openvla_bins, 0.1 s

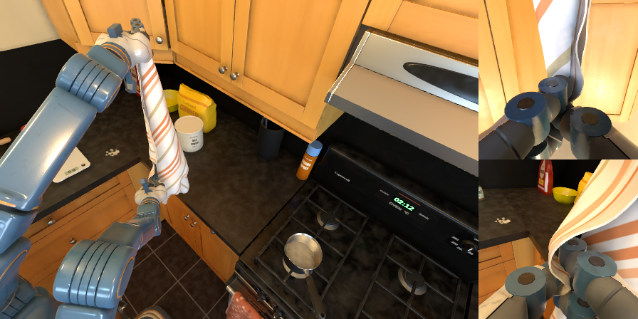R -329 88 880, -23 -52 82, 97 -18 15, 0, tips 0 0 113, 21 4 118, -22 2 116. L -233 -281 523, 4 -73 68, -100 -4 1, 0, tips 0 -1 112, 23 4 113, -22 -1 116. Camera 1870, 8 -67 -74

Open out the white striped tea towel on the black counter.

133 134 120 123 132 117 1 128 128 128 128 128 128 128 128 128 124 130 133 125 134 128 0 128 128 128 128 128 128 128 128 128
